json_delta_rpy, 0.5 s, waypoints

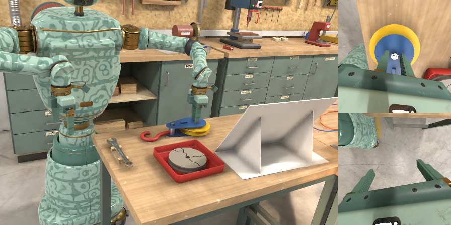R 410 -167 109, 0 0 -100, 99 16 0, 110. L 462 396 60, 0 0 -100, 97 -25 -1, 29. Base. Camera 1438 -412 622, -76 52 -40, 53 84 8

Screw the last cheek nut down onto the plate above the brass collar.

{"right": {"position": {"x": 0.0, "y": -0.1, "z": 0.1}}, "left": {"position": {"x": 0.1, "y": -0.7, "z": -0.4}, "rotation": {"roll": 0.0, "pitch": 0.0, "yaw": 1.2}, "grip": 0.00}}
